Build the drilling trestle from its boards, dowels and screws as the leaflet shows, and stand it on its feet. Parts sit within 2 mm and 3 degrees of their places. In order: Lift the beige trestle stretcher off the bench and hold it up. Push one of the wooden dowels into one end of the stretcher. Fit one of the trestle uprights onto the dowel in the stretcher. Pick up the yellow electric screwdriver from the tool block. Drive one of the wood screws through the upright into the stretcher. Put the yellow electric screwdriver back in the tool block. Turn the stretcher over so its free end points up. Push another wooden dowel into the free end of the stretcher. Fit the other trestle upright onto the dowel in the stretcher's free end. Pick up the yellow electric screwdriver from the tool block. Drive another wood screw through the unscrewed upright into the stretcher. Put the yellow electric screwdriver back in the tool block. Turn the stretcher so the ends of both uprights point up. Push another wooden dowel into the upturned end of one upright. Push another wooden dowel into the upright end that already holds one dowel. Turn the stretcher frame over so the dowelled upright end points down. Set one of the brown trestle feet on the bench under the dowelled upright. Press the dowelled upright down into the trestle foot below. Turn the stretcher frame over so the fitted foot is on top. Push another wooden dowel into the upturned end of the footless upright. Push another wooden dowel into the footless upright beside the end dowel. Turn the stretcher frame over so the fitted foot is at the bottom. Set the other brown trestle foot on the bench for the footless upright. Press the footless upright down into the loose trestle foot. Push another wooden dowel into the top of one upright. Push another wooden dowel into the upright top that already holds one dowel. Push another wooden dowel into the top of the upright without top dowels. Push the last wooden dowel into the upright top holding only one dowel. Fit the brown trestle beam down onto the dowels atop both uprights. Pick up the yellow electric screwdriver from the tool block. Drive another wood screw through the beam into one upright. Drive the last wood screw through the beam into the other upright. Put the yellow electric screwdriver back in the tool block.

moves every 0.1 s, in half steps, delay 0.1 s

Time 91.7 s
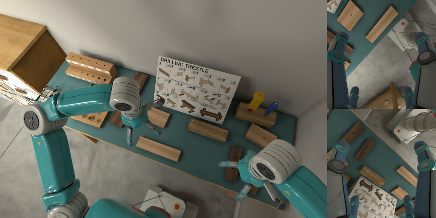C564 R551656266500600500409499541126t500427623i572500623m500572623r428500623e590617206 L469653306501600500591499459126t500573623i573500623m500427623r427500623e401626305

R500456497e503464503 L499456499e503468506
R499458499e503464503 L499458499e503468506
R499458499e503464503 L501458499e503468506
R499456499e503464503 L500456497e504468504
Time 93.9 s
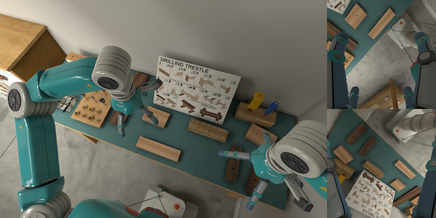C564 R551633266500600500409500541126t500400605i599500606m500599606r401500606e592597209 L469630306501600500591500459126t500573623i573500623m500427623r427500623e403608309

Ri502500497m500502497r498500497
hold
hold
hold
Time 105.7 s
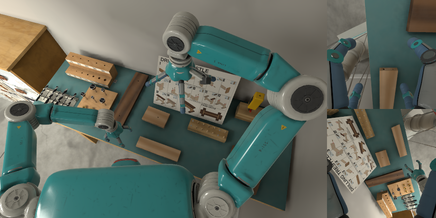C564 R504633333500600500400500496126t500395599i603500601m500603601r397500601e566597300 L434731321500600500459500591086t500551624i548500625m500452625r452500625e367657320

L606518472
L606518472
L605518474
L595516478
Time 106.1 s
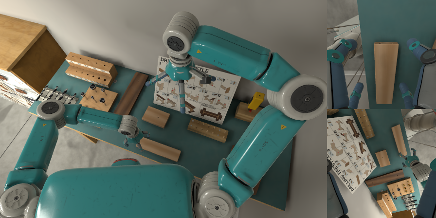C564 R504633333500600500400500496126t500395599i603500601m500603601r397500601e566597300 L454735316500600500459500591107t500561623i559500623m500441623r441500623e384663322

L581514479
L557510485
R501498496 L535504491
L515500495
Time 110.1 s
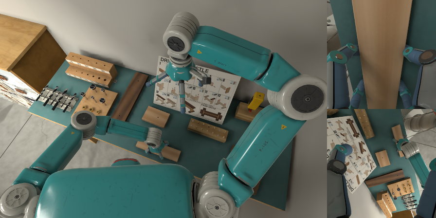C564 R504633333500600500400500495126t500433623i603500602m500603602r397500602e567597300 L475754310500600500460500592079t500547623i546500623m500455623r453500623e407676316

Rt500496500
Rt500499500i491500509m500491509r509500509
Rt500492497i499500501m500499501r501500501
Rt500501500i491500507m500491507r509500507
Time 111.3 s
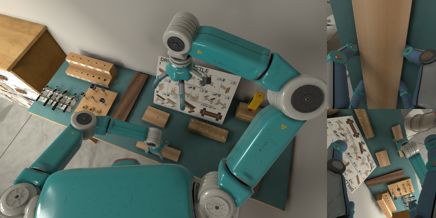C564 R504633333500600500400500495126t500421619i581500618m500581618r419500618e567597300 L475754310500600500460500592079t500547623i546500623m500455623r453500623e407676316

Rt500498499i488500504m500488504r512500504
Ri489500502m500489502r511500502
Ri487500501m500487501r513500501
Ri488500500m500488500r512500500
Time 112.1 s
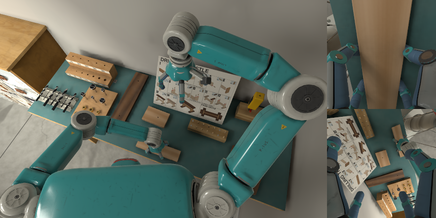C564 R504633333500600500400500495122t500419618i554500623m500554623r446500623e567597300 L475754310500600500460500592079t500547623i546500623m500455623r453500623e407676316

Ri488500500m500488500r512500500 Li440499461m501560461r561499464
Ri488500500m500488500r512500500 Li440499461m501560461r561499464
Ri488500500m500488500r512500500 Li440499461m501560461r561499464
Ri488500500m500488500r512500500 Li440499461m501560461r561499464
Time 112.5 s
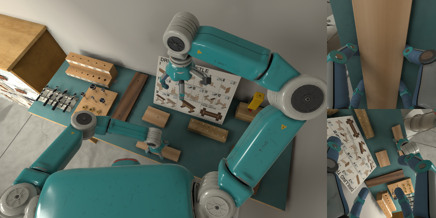C564 R504633333500600500400500495108t500418618i540500623m500540623r460500623e567597300 L475754310500600500460500592079t500547623i545500623m500455623r453500623e407676316

Ri488500500m500488500r512500500 Li440499461m502560461r561499464
Ri487500500m500487500r513500500 Li440499461m502560461r561499464
Ri487500500m500487500r513500500 Li440499461m502560461r561499464
Rt500506503i488500498m500488498r512500498 Li440499461m502560461r561499464
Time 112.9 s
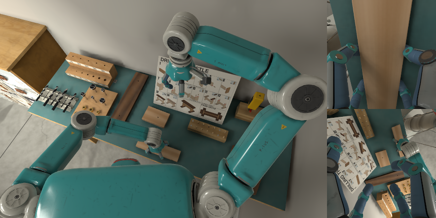C564 R504633333500600500400500495095t500418618i527500624m500527624r473500624e567597300 L475754310500600500460500592079t500547623i545500623m500455623r453500623e407676316

Rt500541507i471500484m500471484r529500484 Li440499461m502560461r561499464
Rt500521505i497500500m500497500r503500500 Li440499461m502560461r561499464
Rt500521501i501500502m500501502r499500502 Li440499461m502560461r561499464
Rt500512498 Li440499461m502560461r561499464
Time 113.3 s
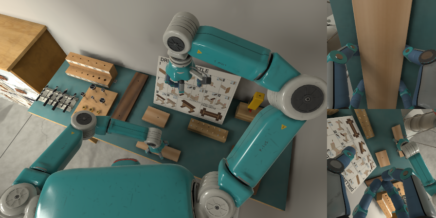C564 R504633333500600500400500495050t500445625i507500617m500508617r493500617e567597300 L475754310500600500460500592079t500547623i545500623m500455623r453500623e407676316

Rt500514499 Li440499461m502560461r561499464
Rt500513500i502500501r498500501 Li440499461m502560461r561499464
R501502499t500512500 L499494499i440499461m502560461r561499464
R504514498500498500500t500512500 L499486499i440499461m502560461r561499464
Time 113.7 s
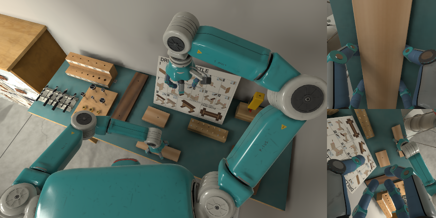C564 R504633333500600500400500495045t500457623i516500623m500516623r484500623e567597300 L475754310500600500460500592079t500547623i545500623m500455623r453500623e407676316

R508536500500496500500t500512500 L500474500i440499461m502560461r561499464
R514560499500494500500t500512500 L503462500501502501500t500454481i440499462m502560462r560499465
R520580502500492500500t500512500 L503454503507506504500i440499462m502560462r560499465
R524594503500490500500t500512499i497500499m500498499r503500499 L502454504513510504500i440499462m502560462r560499465
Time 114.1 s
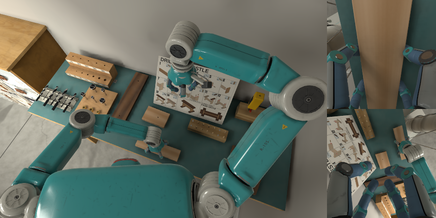C564 R506644333500600500400500492029t500473623i517500623m500516623r483500623e571602301 L475748310499600501461499592079t500547623i545500623m500455623r453500623e407671318

R527602503500488500500t500519490i473500483m500474483r527500483 L502460504520514505500i440499462m502560462r560499465
R526604502500488500500t500503500i501500500m500501500r499500500 L503466506523520507500i440499462m502560462r560499465
R526606502500488500500t500506498i492500496m500492496r508500496 L505470507526524507500i440499462m502560462r560499465
R527604503500488500500t500512494i482500487m500481487r518500487 L503472508527522509500i440499462m502560462r560499465
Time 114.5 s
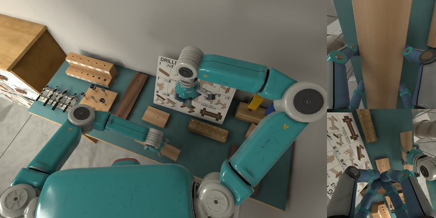C564 R511664334500600500401500484005t500488618i506500618m500507618r494500618e576610301 L475741312497599514471485595079t500547623i545500623m500455623r453500623e410666319

R526604504500490500500t500498501i502500501m500502501r498500501e517540505 L502472507527522509500i440499461m502560461r560499465
R526604502500490500500t500494504i511500505m500510505r489500505e514538505 L502472507527522509500i440499461m502560461r560498465
R526604502500488500500 L500472508529522510500i440499461m502560461r560498465
R526604502501488501500m500507503 L503472508529524510500i440499461m502560461r560498465
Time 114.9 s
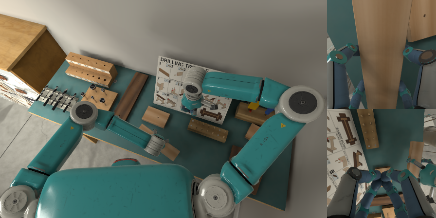C564 R518691335500600500403500475013t500486622i511500621m500512621r489500621e581622303 L476735315495592538491462592079t500547623i545500623m500455623r453500623e417657318

R526606504503490500500 L502474507527524509500i440499461m502560461r560498465e511492497
R526604504501490499500 L500474508527522509500i440499461m502560461r560498465e500518497
R524598503500490500500 L500474508527522509500i440499461m503560461r560498465e497524497
R523592502500490500500 L502474507527522509500i440499461m503560461r560498465e503512497
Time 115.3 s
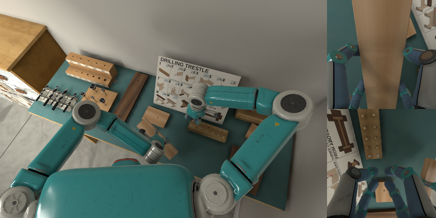C564 R523712337500600500405500468020t500483623i517500623m500517623r483500623e582630305 L476730317497583555508445583079t500547623i545500623m500455623r453500623e418657318

R518574501500492500500 L502474507529522507500i440498461m503560461r560498465e501506499
R513550501500494500500 L500474508529524507500i440498461m503560461r560498465e501504499
R506526500 L499474510527524509500i440498461m503560461r560498465e499508499
L499474510527522509500i440498461m503560461r560498465e497506500
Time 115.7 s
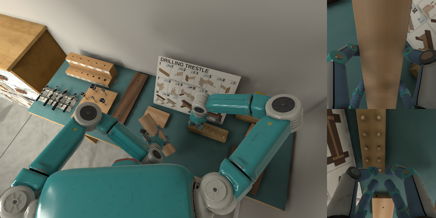C564 R527729337500600499408500462020t500483623i517500623m500517623r483500623e582640307 L477724320505568573527428564079t500547623i545500623m500455623r453500623e418659317

R501498499 L500476508527522509500i440498461m503560461r560498465e500500500
L500480508529522510500i440498461m503560461r560498465e500500500
L500484508527522509500t500455481i440498461m503560461r560498465e497504500
L500492508527522509500i440498461m503560461r560498465e497506500
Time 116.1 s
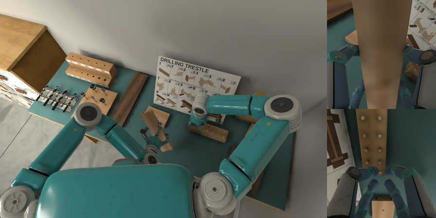C564 R527730337500600500408500462020t500483623i517500623m500517623r483500623e582640307 L477719323515552584541419542079t500547623i545500623m500455623r453500623e417660317

L499496510529524507500i440498461m503560461r560498465e497504500
L500498508529524507500i440498461m503560461r560498466e497504500
L500498508527522509500i440498461m503560461r560498466e494510500
L500500508527522509500i440498461m503560461r560498466e490512502
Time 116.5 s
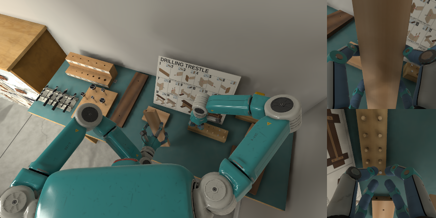C564 R527730337500600500408500462020t500483623i517500623m500517623r483500623e582640307 L478719326528534590551416516079t500547623i545500623m500454623r453500623e417661317

L499500510527522509500i440498461m503560461r559498466
L499498510527524509500i440498461m503560461r559498466e500496500
L501498511527524509500i440498461m503560461r559498466e490506502
L499498513527522509500i440498461m503560461r559498466e490506502
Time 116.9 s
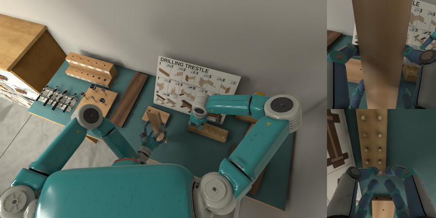C564 R527730337500600500408500462020t500483623i517500623m500517623r483500623e582640307 L478719328542517589557419489079t500547623i545500623m500454623r453500623e415662318

L499502510527522509500i440498461m503560461r559498466
L500506508526520507500i440498461m503560461r559498466
L500512506519516506500i440498461m503560461r559498466e493518499
L499520504513512504500i440498461m503560461r559498466e475534501
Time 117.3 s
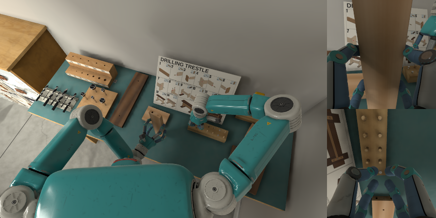C564 R527730337500600500408500462020t500483623i517500623m500517623r483500623e582640307 L478720331554504584558426467079t500547623i545500623m500454623r453500623e416662317

L497522503509506502500i440498461m503560461r559498466e473536500
L500518500i440498461m503560461r559498466e484530497
L501510499t500455482i440498462m503560462r559498467e489518498
Li440498462m503560462r559498467
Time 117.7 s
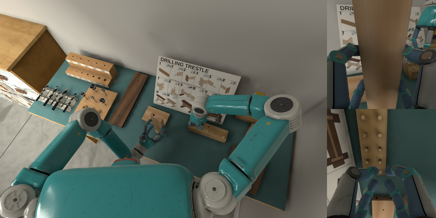C564 R527730337500600500408500462020t500483623i517500623m500517623r483500623e582640307 L479725331559500581557429458079t500547623i545500623m500454623r453500623e411669317

L499498499i440498462m503560462r559498467
Li440498462m503560462r559498467
Li440498462m503560462r559498467
Li440498461m503560461r559498467
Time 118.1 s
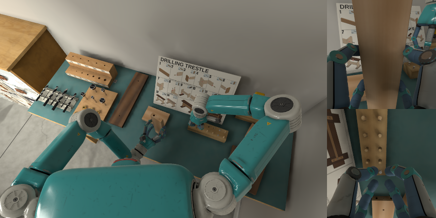C564 R527730337500600500408500462020t500483623i517500623m500517623r483500623e582640307 L478725331558500581557429459079t500547623i545500623m500454623r453500623e411670317

Li440498461m503560461r559498467
R500494497 Li440498461m503560461r559498467
Li440498461m503560461r559498467
R500496497 Li440498461m503560461r559498467
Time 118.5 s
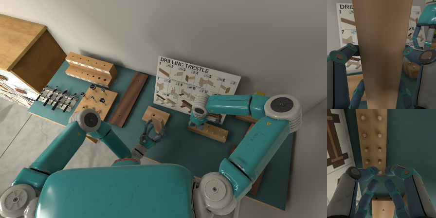C564 R527729337500600500408500462020t500483623i517500623m500517623r483500623e582639307 L478725332558500581557429459079t500547623i545500623m500454623r453500623e411670317

Li440498461m503560461r559498467
Li440498461m503560461r559498467
R501500499 Li440498461m504560461r559498467
R500510500 Li440498461m504560461r559498467
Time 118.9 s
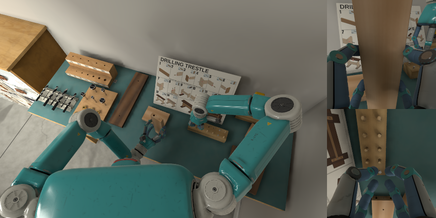C564 R527729337500600500408500462020t500483623i517500623m500517623r483500623e582639307 L478725331558500581557429459079t500547623i545500623m500454623r453500623e411670317

R501524501 Li440498461m504560461r559498467
R501540501 Li440498461m504560461r559497467
R502550504 Li440498461m504560461r559497467
R501546501 Li440498461m504560461r559497467
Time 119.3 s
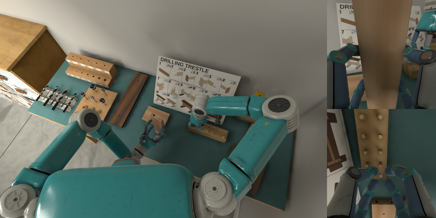C564 R527737338500600499408500462020t500483623i517500623m500517623r483500623e581645309 L478725331558500581557429459079t500547623i545500623m500454623r453500623e411670317

R500536500503500500500 Li440498461m504560461r559497467
R501524499 Li440498461m504560461r558497467
R500516497 Li440498461m504560461r558497467
Li440498461m504560461r558497468
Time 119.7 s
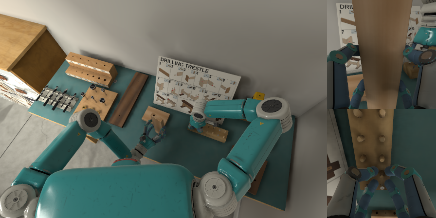C564 R528744338500600500408500462020t500483623i517500623m500517623r483500623e580649310 L478725331558500581557429459079t500547623i545500623m500454623r453500623e411670317

Li440498461m504560461r558497468
Li440498461m504560461r558497468
Li440498461m504560461r558497468
Rt500505500i496500500m500496500r504500500 Li440498461m504560461r558497468
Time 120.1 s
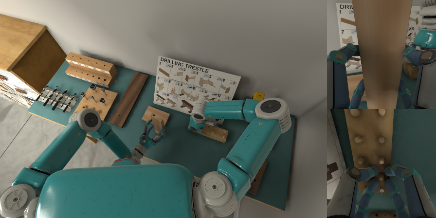C564 R527745338500600501408500462020t500483623i517500623m500517623r483500623e580649310 L478725331558500581557429459079t500547623i545500623m500455623r453500623e411670317

R500498500t500506500i495500500m500495500r505500500 Li440498461m504560461r558497468
Ri495500500m500495500r505500500 Li440498461m504560461r558497468
Rt500506500i495500500m500494500r505500500 Li440498461m504560461r558497468
Rt500506500i495500500m500494500r505500500 Li440498461m504560461r558497468
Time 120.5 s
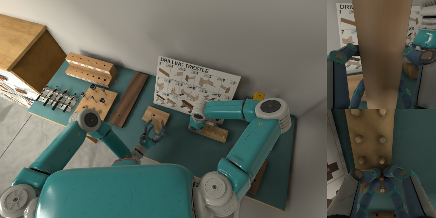C564 R527745338500600501408500462010t500489623i513500623m500513623r487500623e580649310 L478725331558500581557429459079t500547623i545500623m500455623r453500623e411670317

Rt500506500i495500500m500494500r505500500 Li440498461m504560461r558497468
Rt500501500i494500500m500498500r506500500 Li440498461m504560461r558497468
Rt500500499i499500499m500499499r506500500 Li440498461m504560461r558497468
Rt500504498i496500498m500495498r503500499 Li440498461m504560461r558497468
